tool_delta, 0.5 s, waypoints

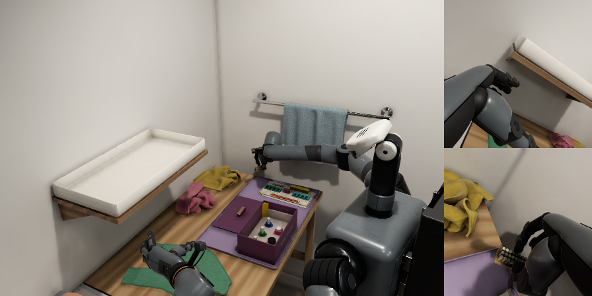R 155 886 1608, -2 100 5, -21 -5 98, 5, tips 17 30 107, 25 59 109, 6 44 65, -13 41 58. L -166 663 799, 9 28 95, 99 10 -12, 96, tips 17 13 122, 29 -106 123, 6 -107 125, -18 -107 121. Base. Camera 974, -2 43 90, 100 4 0

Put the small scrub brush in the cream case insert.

R467464468496499541495t501503499i500496498m500500500r500500500 L499501500500500500500 B501500500
